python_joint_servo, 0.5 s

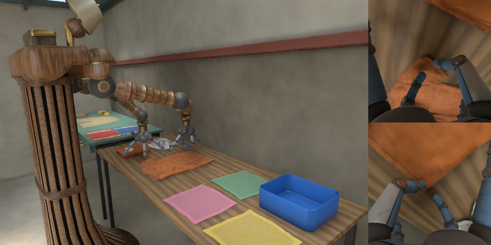R joints 14 75 -102 63 81 -74 -38, 787 -28 50, 0 -1 -100, 1 100 -1, 33, tips 0 -27 179, 146 0 158, 0 26 179, -144 0 160. L joints 35 77 -118 123 63 -75 -25, 461 58 51, 0 -1 -100, 50 87 0, 34, tips 0 27 179, 146 0 157, 0 -27 179, -146 0 157. Torso joints 381. Base. Camera -379 -1419 649, 62 75 -22, 77 -64 -4
right.servo_j([0.251, 1.316, -1.774, 1.103, 1.422, -1.283, -0.657])
right.gripper.move(0.033)
right.move_thumb(0.000, -0.027, 0.179)
right.move_index(0.146, 0.000, 0.158)
right.move_middle(0.000, 0.026, 0.179)
right.move_ring(-0.144, 0.000, 0.160)
left.servo_j([0.606, 1.339, -2.052, 2.143, 1.099, -1.308, -0.438])
left.gripper.move(0.034)
left.move_thumb(0.000, 0.027, 0.179)
left.move_index(0.146, 0.000, 0.157)
left.move_middle(0.000, -0.027, 0.179)
left.move_ring(-0.146, 0.000, 0.157)
torso.move(0.381)
base.move(0.000, 0.000, 0.000)

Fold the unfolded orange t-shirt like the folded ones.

right.servo_j([0.211, 1.276, -1.784, 1.038, 1.390, -1.267, -0.667])
right.move_thumb(0.000, -0.026, 0.179)
right.move_index(0.146, 0.000, 0.157)
right.move_middle(0.000, 0.025, 0.179)
right.move_ring(-0.147, 0.000, 0.157)
left.servo_j([0.619, 1.295, -2.095, 2.093, 1.058, -1.260, -0.472])
left.move_thumb(0.000, 0.025, 0.179)
left.move_middle(0.000, -0.026, 0.179)
left.move_ring(-0.145, 0.000, 0.158)
